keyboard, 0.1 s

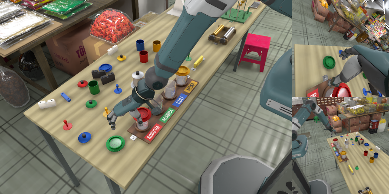R -102 664 512, -1 100 0, -100 -1 -5, 85, tips 15 -4 124, 24 97 126, 6 97 126. Base. Camera 775, -3 71 70, 100 5 0

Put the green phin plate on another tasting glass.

> a14 f14 s4
